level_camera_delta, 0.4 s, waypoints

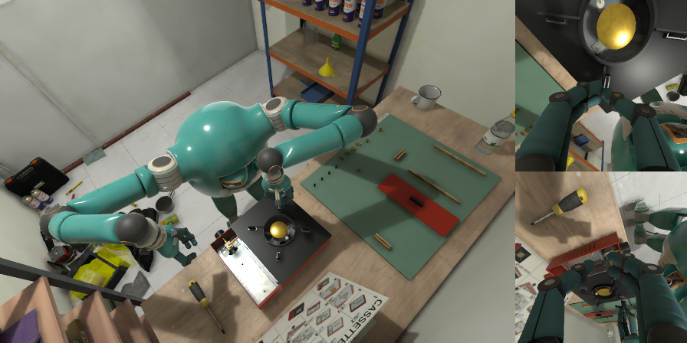R -305 772 241, 25 96 7, -33 2 95, 17, tips 0 -18 145, 12 17 147, -12 16 146. L -29 826 421, 7 100 0, -100 7 0, 0, tips 0 8 145, 12 -6 146, -12 -8 146. Base. Camera 972, -11 83 54, 99 13 0

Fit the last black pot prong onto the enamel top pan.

R500499500500499500499t500500500i500501500m500501500 L494505499500500500500t500486493i500512494m500511495 B500500500
